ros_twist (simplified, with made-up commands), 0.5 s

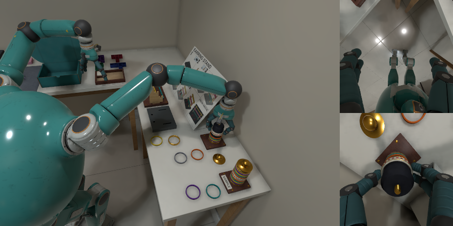R 484 -605 89, 0 1 -100, 0 100 1, 52, tips 0 -35 145, 12 35 146, -12 34 146. L 439 80 190, 0 0 -100, 0 -100 0, 126, tips 0 75 145, 12 -74 147, -12 -74 147. Base. Camera -178 -640 758, 67 29 -69, 45 -89 6

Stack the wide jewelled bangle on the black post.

right_twist: {linear: {x: 0.000, y: 0.000, z: -0.025}, angular: {x: 0.00, y: 0.00, z: 0.00}}
right_gripper: {position: 0.061}
right_thumb: {thumb_x: 0.000, thumb_y: -0.024, thumb_z: 0.002}
right_index: {index_x: 0.000, index_y: 0.021, index_z: 0.002}
right_middle: {middle_x: 0.000, middle_y: 0.020, middle_z: 0.002}
left_twist: {linear: {x: 0.000, y: 0.000, z: 0.000}, angular: {x: 0.00, y: 0.00, z: 0.00}}
left_gripper: {position: 0.126}
left_thumb: {thumb_x: 0.000, thumb_y: 0.000, thumb_z: 0.000}
left_index: {index_x: 0.000, index_y: 0.000, index_z: 0.000}
left_middle: {middle_x: 0.000, middle_y: 0.000, middle_z: 0.000}
cmd_vel: {linear: {x: 0.000, y: 0.000}, angular: {z: 0.000}}
